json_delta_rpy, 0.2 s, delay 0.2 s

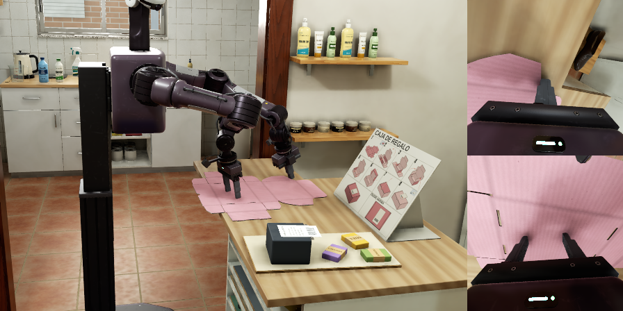R 387 -61 891, 19 5 -98, -25 97 0, 69. L 675 90 891, 35 15 -92, 89 26 38, 0. Base. Camera -73 -1846 1583, 24 93 -29, 97 -24 4

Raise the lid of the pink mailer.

{"left": {"position": {"x": -0.3, "y": 0.9, "z": 6.3}, "rotation": {"roll": -3.7, "pitch": 0.3, "yaw": -0.9}}}
